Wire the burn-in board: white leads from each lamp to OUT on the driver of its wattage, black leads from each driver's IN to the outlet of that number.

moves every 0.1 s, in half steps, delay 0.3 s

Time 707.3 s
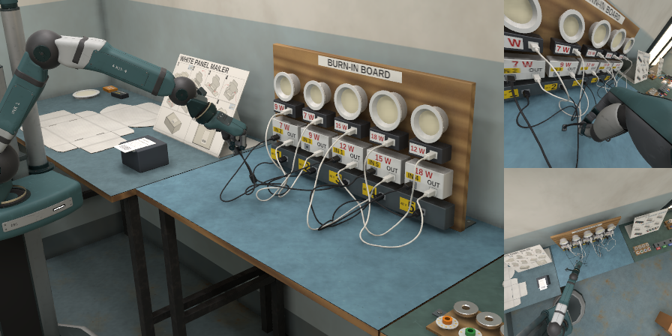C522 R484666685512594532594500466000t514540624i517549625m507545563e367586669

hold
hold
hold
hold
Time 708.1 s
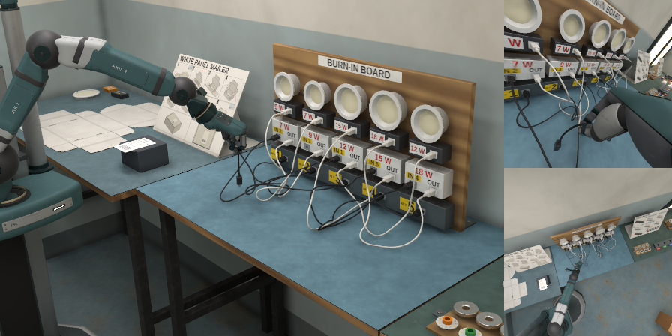C522 R484666685511594532594500466000t514540624i517549625m507545563e367586669

hold
hold
hold
hold
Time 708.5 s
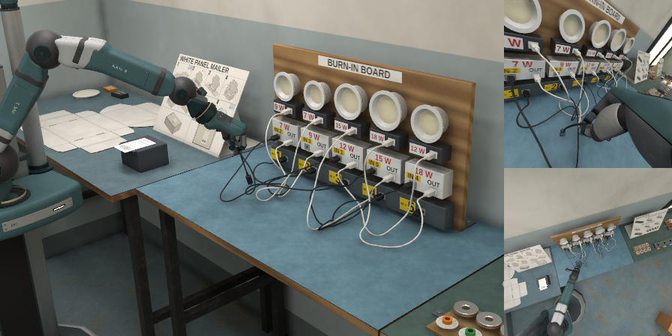C522 R484666685511594532594500466000t514540624i517549625m507545563e367586669

hold
hold
hold
hold
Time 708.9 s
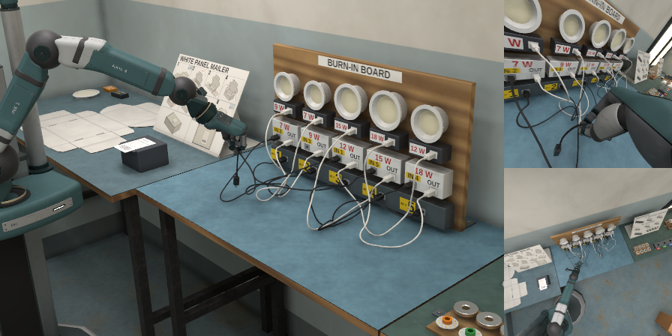C522 R484666685511594532594500466000t514540624i517549625m507545563e367586669

hold
hold
hold
hold
